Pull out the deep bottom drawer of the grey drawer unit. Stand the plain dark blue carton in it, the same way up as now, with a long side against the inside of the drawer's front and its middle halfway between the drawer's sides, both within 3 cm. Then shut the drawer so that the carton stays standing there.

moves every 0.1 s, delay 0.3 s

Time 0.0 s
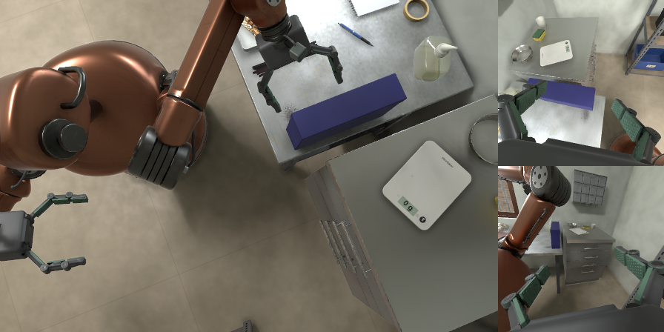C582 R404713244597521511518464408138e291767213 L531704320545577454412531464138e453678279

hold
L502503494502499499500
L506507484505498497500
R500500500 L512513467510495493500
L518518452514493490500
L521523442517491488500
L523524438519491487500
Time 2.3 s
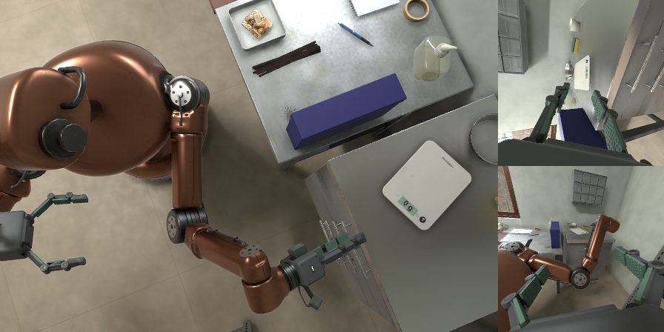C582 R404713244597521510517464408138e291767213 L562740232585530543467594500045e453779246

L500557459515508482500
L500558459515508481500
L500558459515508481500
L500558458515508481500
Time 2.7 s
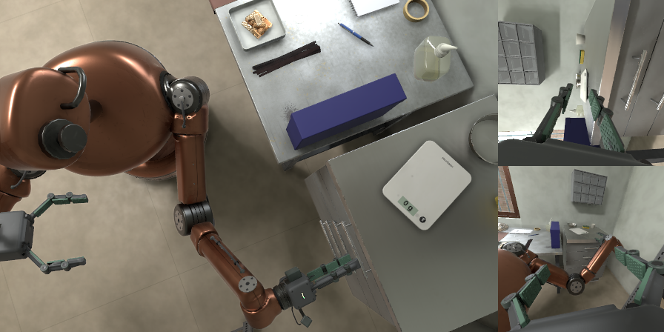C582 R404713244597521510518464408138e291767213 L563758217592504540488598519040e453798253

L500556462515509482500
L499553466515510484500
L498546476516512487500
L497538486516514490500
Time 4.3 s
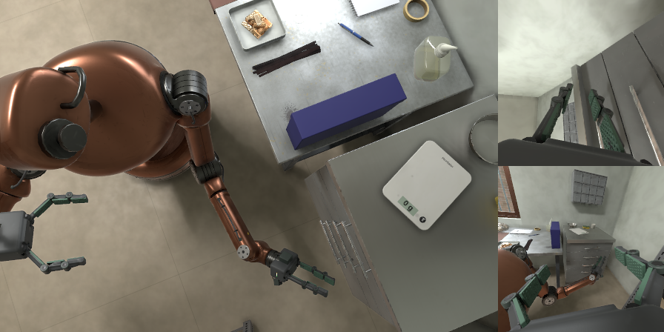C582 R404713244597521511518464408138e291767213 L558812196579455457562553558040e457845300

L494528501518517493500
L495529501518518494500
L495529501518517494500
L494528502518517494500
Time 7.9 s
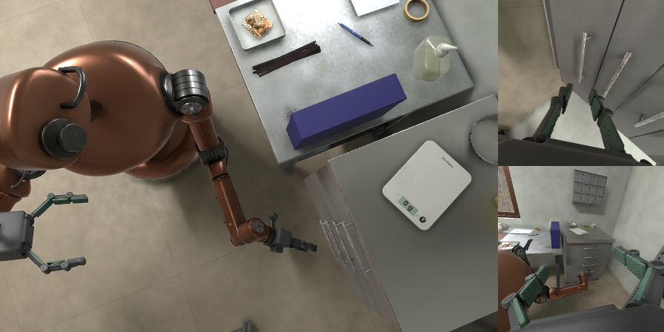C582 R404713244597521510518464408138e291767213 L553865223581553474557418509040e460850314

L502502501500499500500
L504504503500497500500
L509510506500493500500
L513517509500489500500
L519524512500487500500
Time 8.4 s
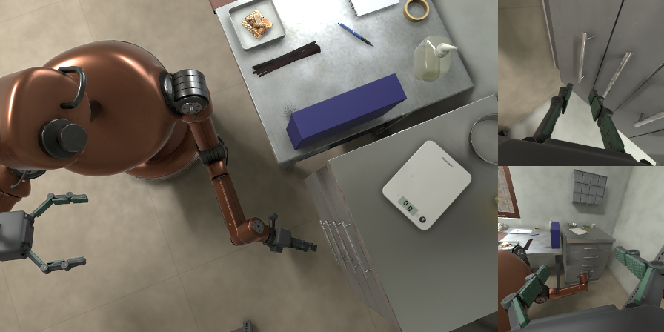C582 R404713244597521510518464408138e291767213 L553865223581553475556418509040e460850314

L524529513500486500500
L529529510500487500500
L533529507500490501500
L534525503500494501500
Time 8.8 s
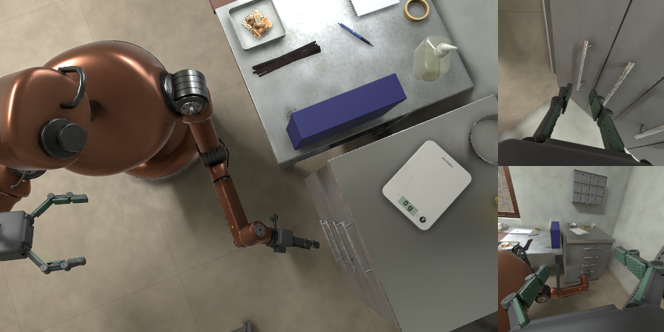C582 R404713244597521510517464408138e291767213 L558871226583553485555418515040e462849311

L533523502
L528517499
L522514499500500500494
L515509499
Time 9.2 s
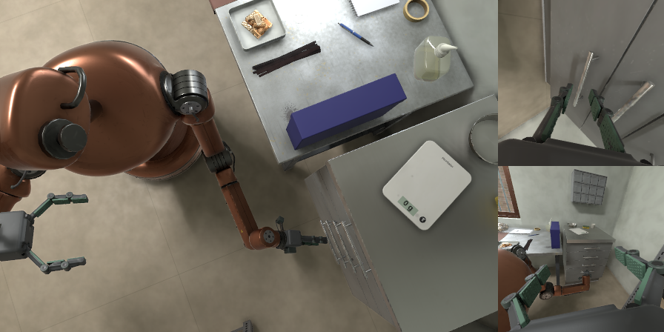C582 R404713244597521510517464408138e291767213 L569881228584553495553418521040e470846306

L510505499
L505503500
hold
hold
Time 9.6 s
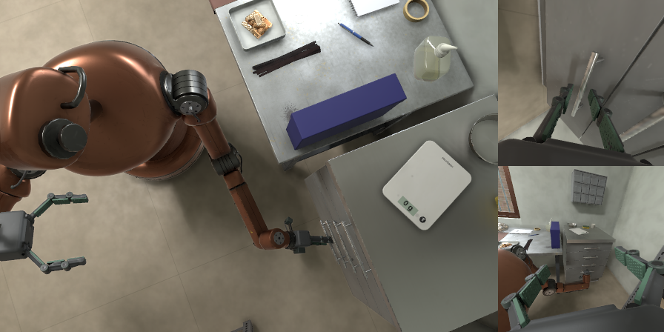C582 R404713244597521510517464408138e291767213 L577885228585553495553418522034e475844304

L500499500500500500466
L500499500
hold
hold
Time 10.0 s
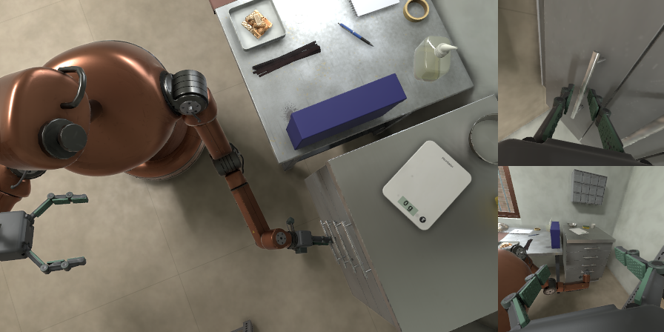C582 R404713244597521511518464408138e291767213 L577886227584553495553418522034e475844304

hold
hold
hold
hold
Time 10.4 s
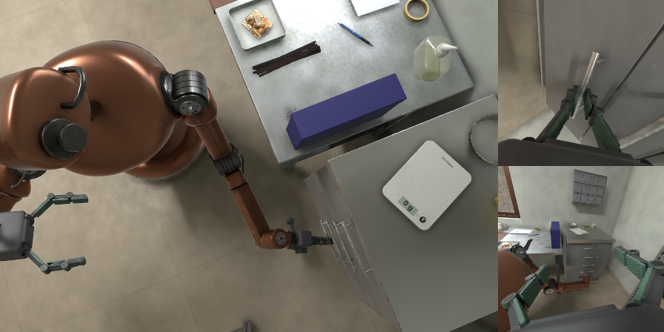C582 R404713244597521511518464408138e291767213 L577886227585553495553418521011e475844304

hold
hold
hold
L499500500
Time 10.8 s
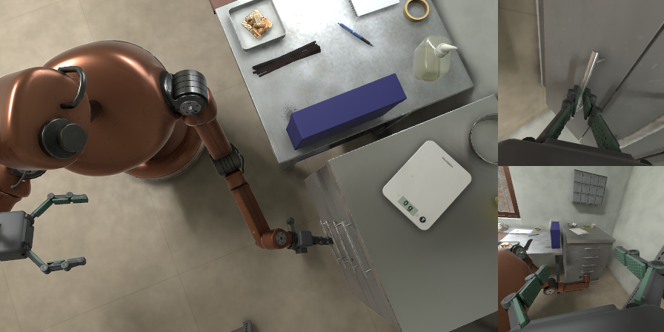C582 R404713244597521511518464408138e291767213 L577886227585553495553418521011e475844304

L497500499
L491500497
L482500493
L470500488
L457500483
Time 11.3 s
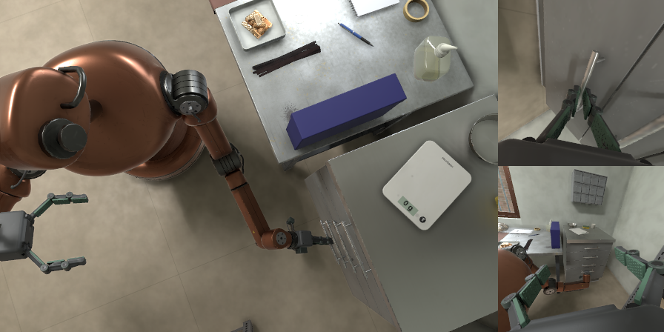C582 R404713244597521511518464408138e291767213 L577886227585553495553418521011e475844304

L446500479
L441500476
L440500476
L438500475
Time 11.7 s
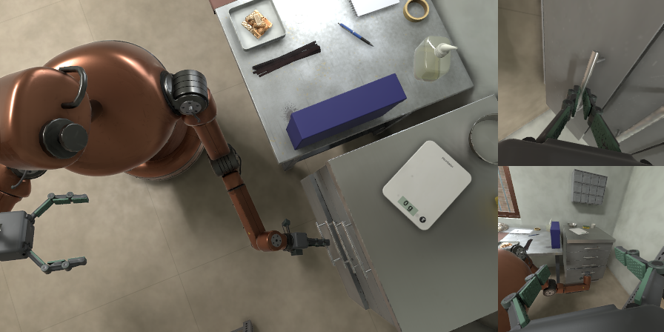C582 R404713244597521511518464408138e291767213 L569886224585553495553418521011e469844303

L438500474
L438500474
L438500475
L438500475
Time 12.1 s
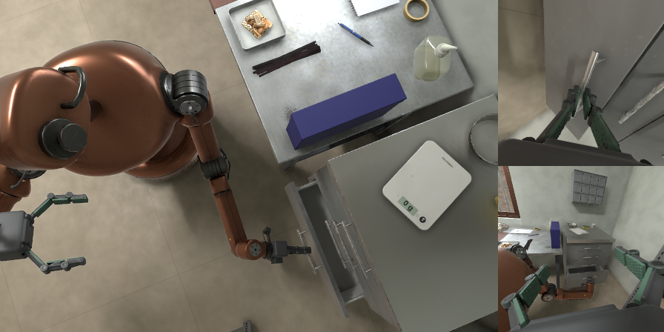C582 R404713244597521511518464408138e291767213 L549886216585553495553418521011e459844299

L439500475
L441500475
L447500478499501500500
L455500481
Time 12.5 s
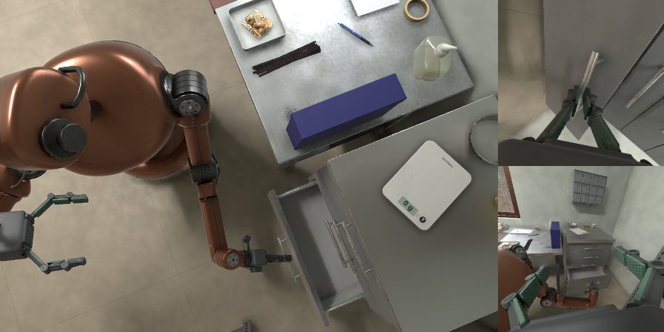C582 R404713244597521511518464408138e291767213 L529886208585553495553418521011e450842294

L466500486
L478500490
L487500494
hold
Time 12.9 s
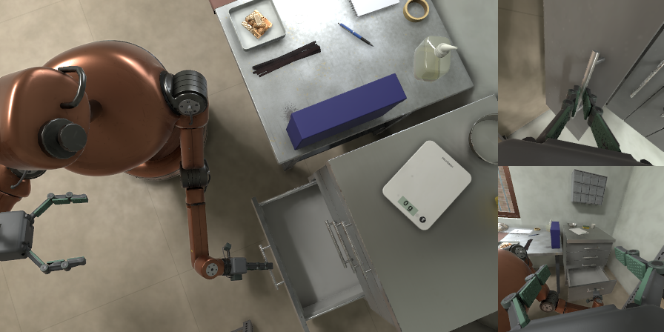C582 R404713244597521510517464408138e291767213 L512886201585553495553418521011e444838289

hold
hold
L500500500500500500500
hold
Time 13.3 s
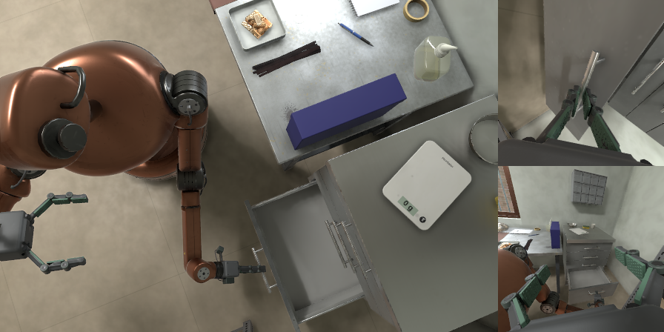C582 R404713244597521510518464408138e291767213 L508886199585553495553418521011e443837288

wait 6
L500500500500500500519
hold
hold
hold
hold
hold
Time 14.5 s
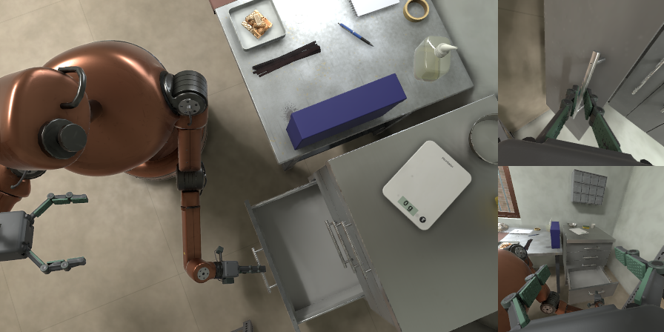C582 R404713244597521510518464408138e291767213 L508886199585553495553418521023e443837288

hold
L498498500
L494496500499501500500
L487491501
L480485503498500500500
L478474506497499499500
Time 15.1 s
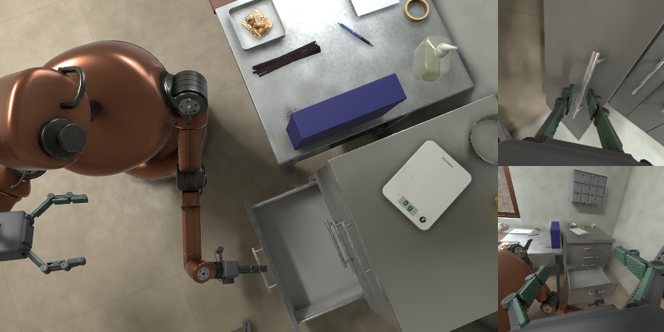C582 R404713244597521511518464408138e291767213 L508886199585553495553418521030e442837288

L480463511494497498500e488507515
L488453516491496497500e494511520
L498445521488494496540e505513522
L508441526485493495540e510514522
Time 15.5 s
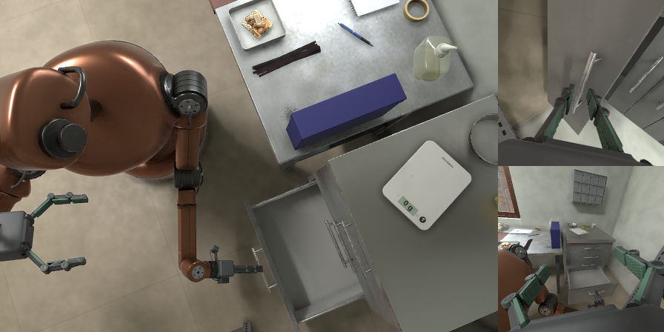C582 R404713244597521511518464408138e291767213 L501880200585553494553418523030e437839292

L514438528484492494540
L517437529483491494540
L518436529483491493540
L519435529482491493540
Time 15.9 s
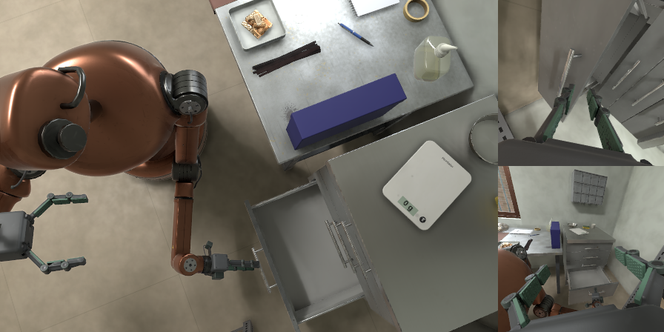C582 R404713244597521511518464408138e291767213 L501862207587548492548421538038e439843300

L519436530482491493540
L518436530483490494540
L517437531484490494540
L514437533486490494540
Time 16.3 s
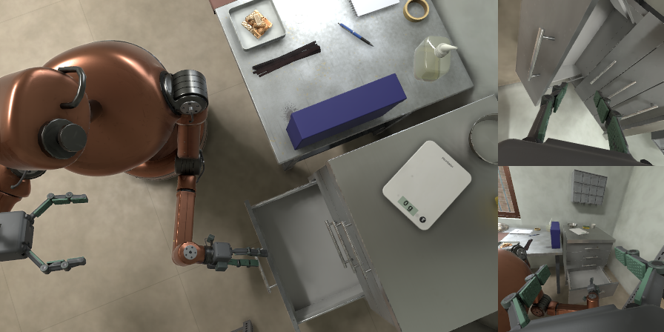C582 R404713244597521511518464408138e291767213 L506840217591541491538428558073e440845304

L512438535488489495540e508496490
L508439538490488497534e507493484
L506440540491487498500
L504442542493486499500
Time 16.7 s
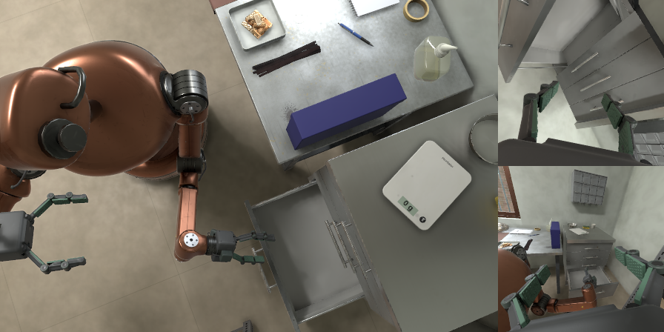C582 R404713244597521511518464408138e291767213 L512819227594533494527438574109e442845302

L504442542493486499500
L504442542494486499500
L503442542494486499500e494478464
L503442543494486499500e495474462
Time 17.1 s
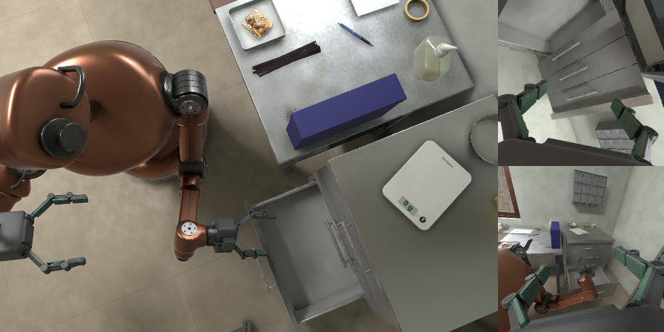C582 R404713244597521511518464408138e291767213 L514799240595532504514446583138e444841295

L502442543494486499500e500471460
L503441543493486499500e508467458
L503442543493486499500e503462457
L503442542493486499500e505458456
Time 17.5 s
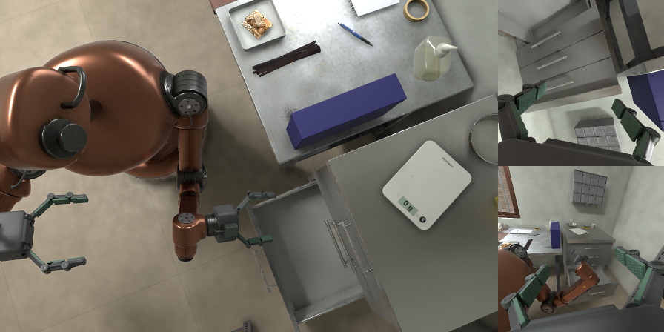C582 R404713244597521511518464408138e291767213 L515779255593532516501452588138e443833282

L503442542494486499500e512454457
L503441543494486499500e510449458
L503442543494486499500e509445460
L502442543494487499500
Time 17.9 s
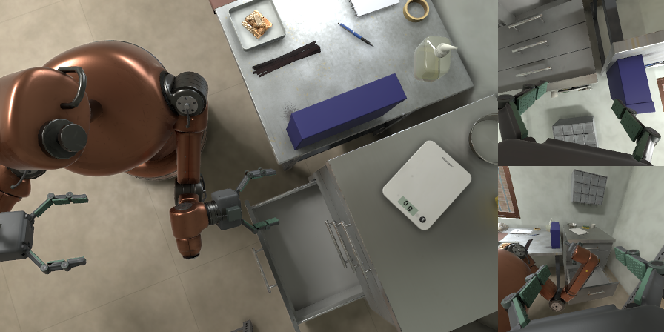C582 R404713244597521511517464408138e291767213 L516760269590534528487460591138e445819267

L503443542494487499500e518439466
L508447543493488500500e515437469
L513454543492489501500e517436474
L522466543489491502500e524438479
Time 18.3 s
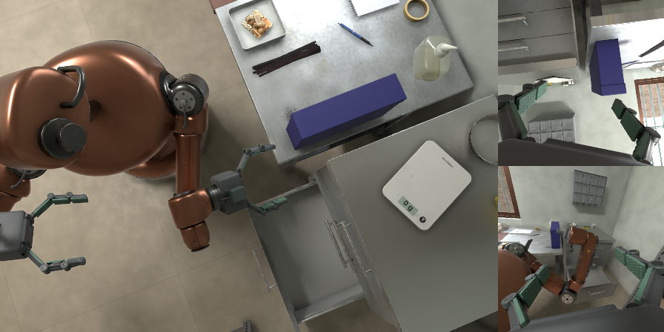C582 R404713244597521511517464408138e291767213 L517740283585536539473467590138e449799254

L531479544487493504500e534441485
L541491544484496505500e540441491
L548500545482499507500
L549505542482500507500
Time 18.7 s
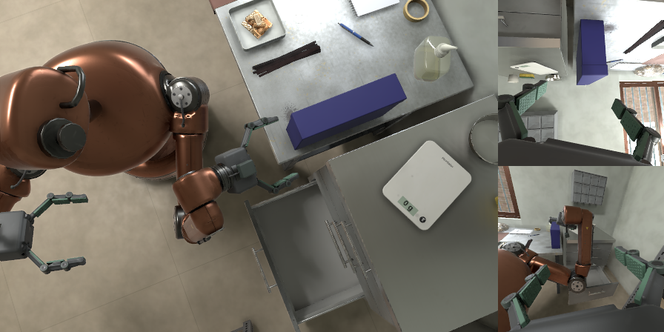C582 R404713244597521511517464408138e291767213 L522725297579543545463476589138e457777245

L546507537483500506500
L536505529487500505500
L526503521490500503500
L515502512
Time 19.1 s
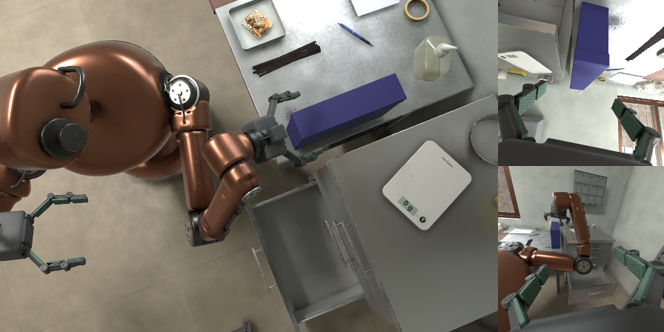C582 R404713244597521511517464408138e291767213 L538725312573558536462491592138e471757245

L507501505
hold
hold
hold
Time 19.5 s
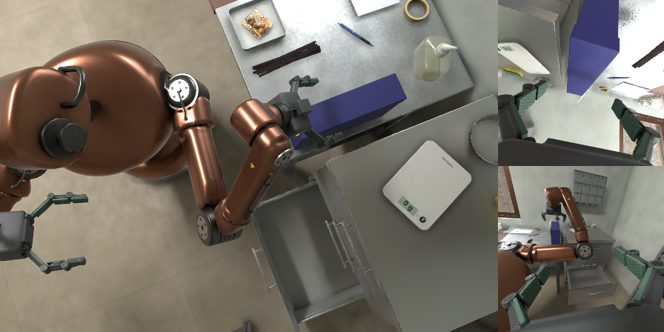C582 R404713244597521511518464408138e291767213 L547726319571565529462500592138e478748246

hold
L503503501499500501500
L507508503498500503500
L514516505498500505500
L520522507498500506500
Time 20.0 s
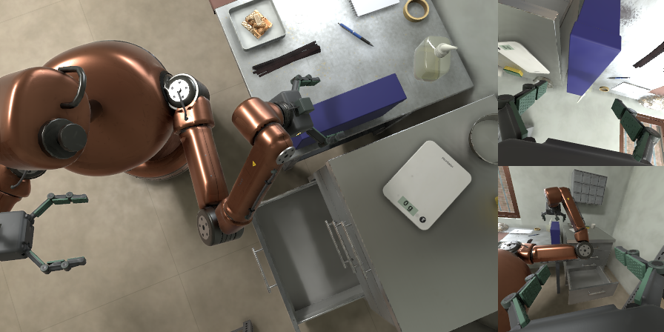C582 R404713244597521511518464408138e291767213 L547726319571564529462500592138e478749246

L524528509498500505500
L526532511498500504500
L526532511
L523530510
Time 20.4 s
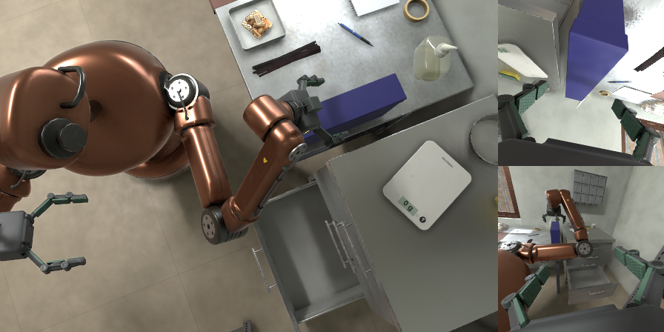C582 R404713244597521510518464408138e291767213 L553733321567569528462500592138e482749248

L519524508
L515518507500500500460
L510512505500500500460
L507507503500500500460
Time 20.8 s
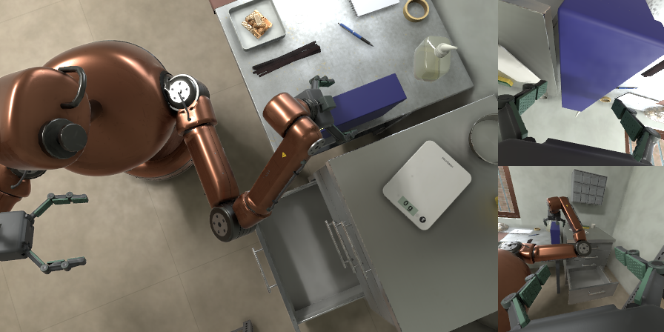C582 R404713244597521511518464408138e291767213 L561744324565571527462500592138e487754249

L503504502500500500460
L501501501500500500466
hold
L500499500500500500462
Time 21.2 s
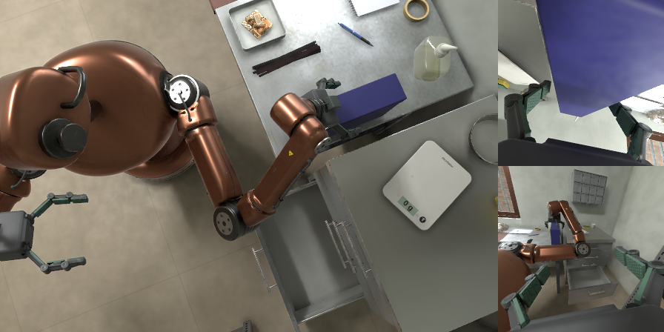C582 R404713244597521510518464408138e291767213 L564747325565571527462500592119e489756250

hold
hold
hold
hold
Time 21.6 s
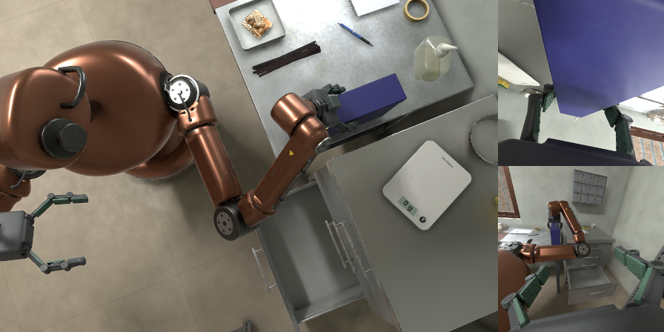C582 R404713244597521511518464408138e291767213 L564747325565571527462500592082e489756250

hold
L500500502500500500493
hold
hold
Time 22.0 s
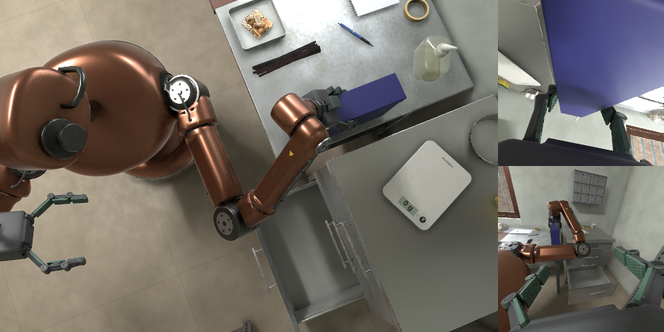C582 R404713244597521510518464408138e291767213 L564747325565571527462500593077e489756250

L500501501
hold
hold
hold
hold
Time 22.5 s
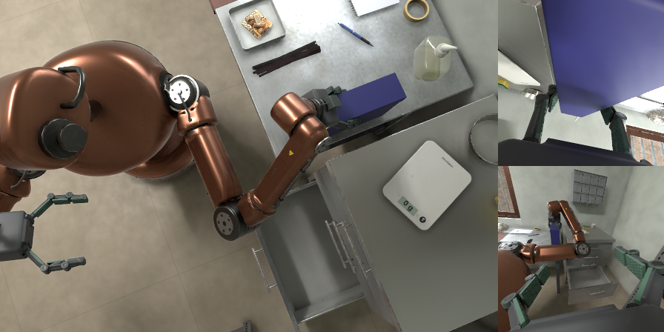C582 R404713244597521511518464408138e291767213 L564747325565571527462500593077e489756250

L500498501
L500493501
L499484501
L498473499
L494461494500501499500
L491452487500502499500
L485447480500503499500
L481445473500504499500
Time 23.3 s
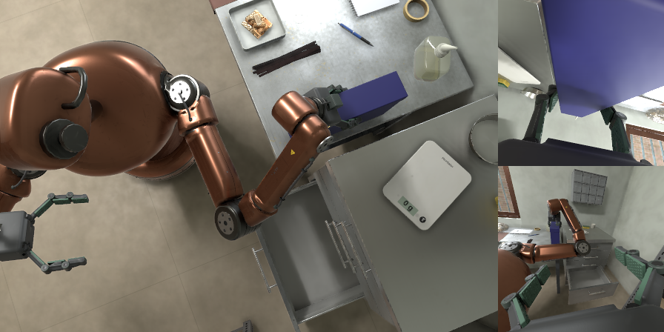C582 R404713244597521511518464408138e291767213 L564742325565571527462500592077e489751251

L477448468500506499500
L476451463500507499500e459464493
L475459459500509499500e453469492
L475468454500512499500e451477492
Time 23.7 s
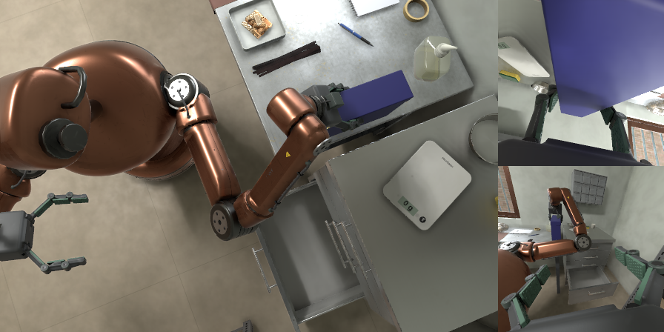C582 R404713244597521510518464408138e291767213 L559725318566571525465500594077e484739250

L475482448500516499500e448486493
L477494442500519500500e442492493
L477501439500521500500e443499494
L477505437500522500500e451504496
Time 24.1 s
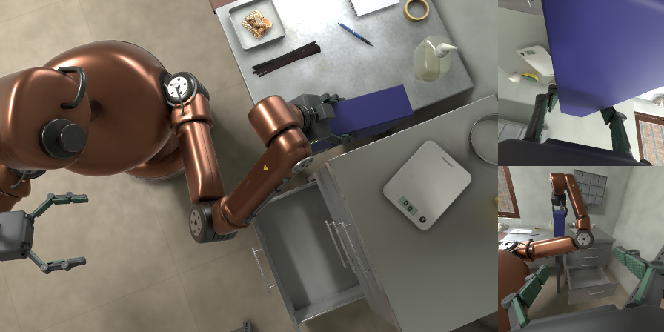C582 R404713244597521510518464408138e291767213 L551712304568571517476500597077e469730247

L478507436500523500500e457509497
L478508436500523500500e460508499
L477507436500523500500e456503502
L477507437500523500500e453499505
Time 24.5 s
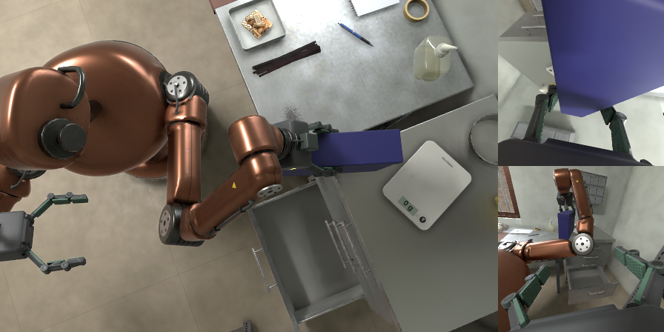C582 R404713244597521511518464408138e291767213 L543713283571571500500500600077e451731246

L478509438499523500500e459499506
L480513441499522500500e468504505
L485522449500520500500e477513502
L490532456500518500500e482520500
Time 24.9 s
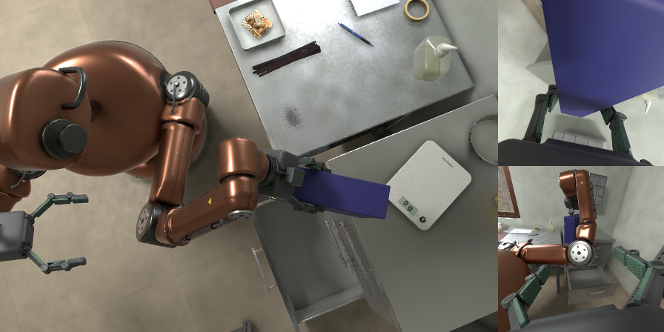C582 R404713244597521511518464408138e291767213 L536716261568571482527499596077e436732247

L497545466500516500500e488527498
L502553473500514500500e494535496
L505559479500513500500
L506561481501512500500
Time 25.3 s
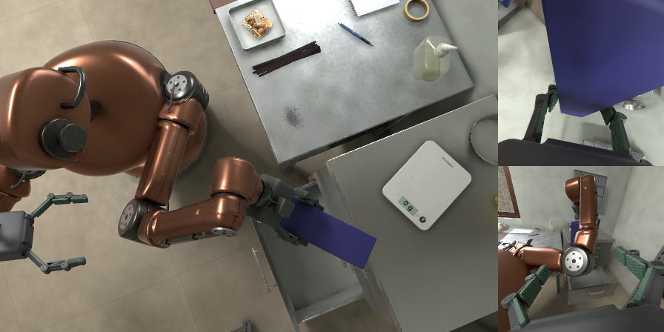C582 R404713244597521511518464408138e291767213 L531724244562571466549500587077e429738247

L506562482501512501500
L506562482501511501500
L507562482500511501500
L507562481500512500500
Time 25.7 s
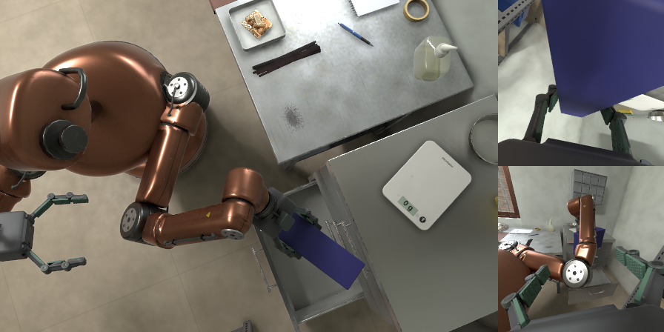C582 R404713244597521510518464408138e291767213 L532745235556570456562500579077e428752246

L506562481500512500500e501532503
L507562481501512500500e502531503
L507562482501512500500e504530503
L506562482501512500500e507531504
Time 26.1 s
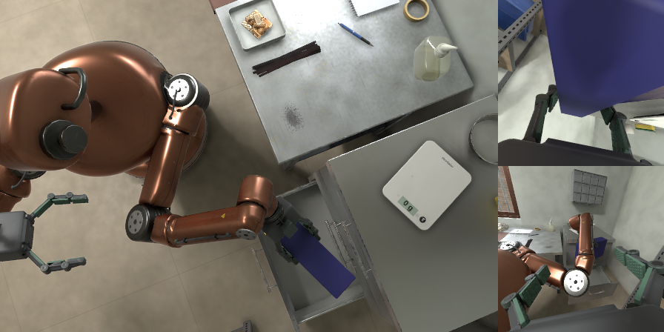C582 R404713244597521510518464408138e291767213 L535767229549570448572500569077e428764246

L506562481500512500500e508532504
L506562481500512500500e509531505
L506562481500512500500e511531505
L507562482501511500500e513530506
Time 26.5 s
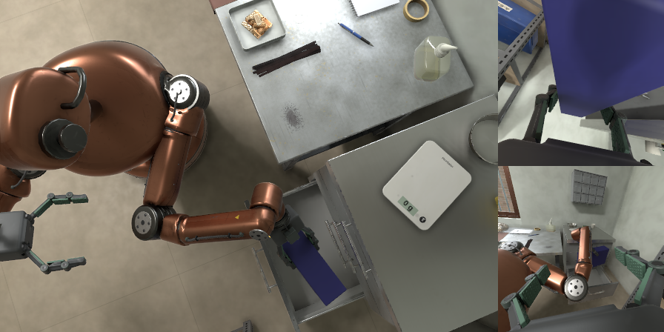C582 R404713244597521510518464408138e291767213 L537789222541571442582500558077e430775248

L506556483501510500500e513527506
L505548486501509500500e513523506
L504535489500507500500e511517504
L503524493500505500500e508512503
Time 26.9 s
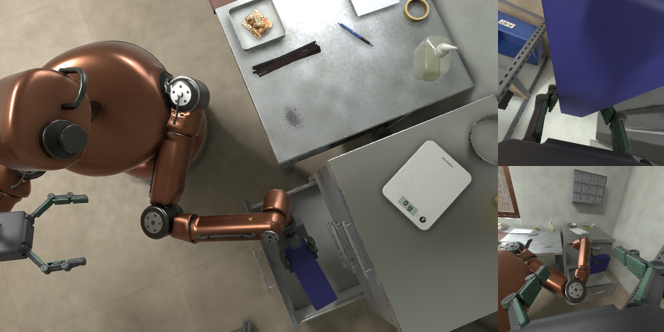C582 R404713244597521510518464408138e291767213 L539811215533571437589500546077e433785250

L502512496e505506501
L500503499500501500500e502502501
Le501499500
hold
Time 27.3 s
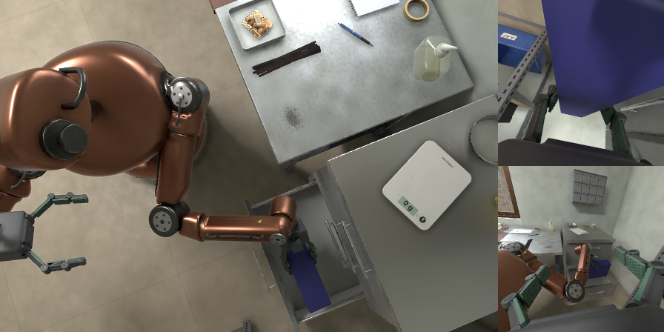C582 R404713244597521510518464408138e291767213 L541824212527571435592500538077e436790251

hold
hold
hold
hold
